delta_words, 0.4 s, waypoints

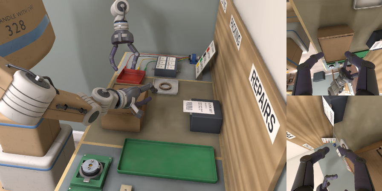R 34 529 807, 68 32 66, -47 88 6, 26, tips 0 -21 146, 0 21 147. L -72 501 973, 8 88 -47, 97 -17 -15, 56, tips 0 37 146, 0 -36 147. Base. Camera 1463, 1 55 83, 100 -1 0

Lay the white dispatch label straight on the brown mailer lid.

R right 1 near 1 close 1i500500500 L right 0 tipaway 0 close 1t500499500i500501499 B529504500
